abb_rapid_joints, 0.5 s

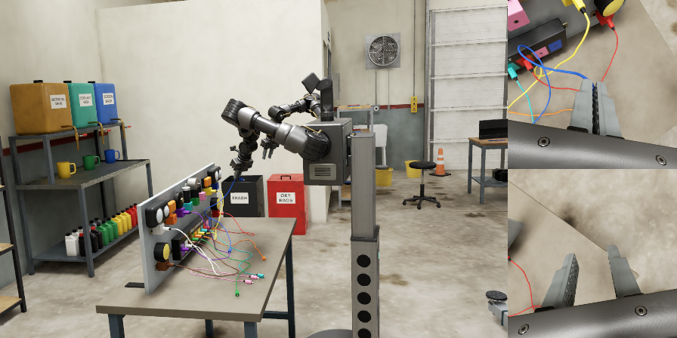R joints 138 57 -138 117 -74 -6 -3, 506 -485 1185, 34 -24 -91, -57 -82 0, 33. L joints 116 -1 -116 105 -47 -16 -18, 547 -73 1143, 48 -33 -81, -57 -82 0, 3. Torso joints 857. Base. Camera -303 2064 1584, 33 -93 -17, -95 -32 -5
T_ROB_R: MoveAbsJ [138.4,56.9,-137.9,117.1,-73.6,-5.6,-2.7], vmax, fine, tool0;
T_ROB_R: g_MoveTo 33.2;
T_ROB_L: MoveAbsJ [115.6,-1.2,-116.3,105.4,-46.5,-16.1,-18.5], vmax, fine, tool0;
T_ROB_L: g_MoveTo 3.1;
Set_torso [856.6];
Set_base [0.0,0.0,0.0];

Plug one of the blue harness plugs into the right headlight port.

T_ROB_R: MoveAbsJ [138.5,57.0,-137.9,117.1,-73.6,-5.6,-2.7], vmax, fine, tool0;
T_ROB_L: MoveAbsJ [103.2,-9.3,-120.5,88.1,-36.2,-12.1,-40.0], vmax, fine, tool0;
T_ROB_L: g_MoveTo 4.2;
